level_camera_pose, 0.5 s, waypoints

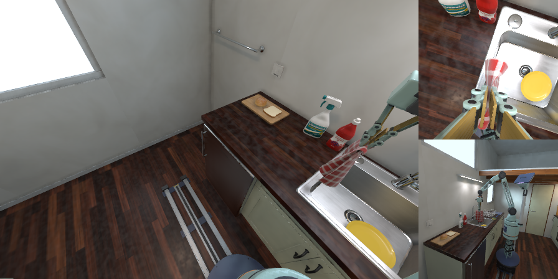R 595 436 374, -1 100 2, 69 2 -72, 4. Base. Head 19 48. Camera 907, 0 75 66, 100 0 0
R649609344499600502569502428004 B500500500 E500500

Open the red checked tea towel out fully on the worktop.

R656625334500600501575500433000
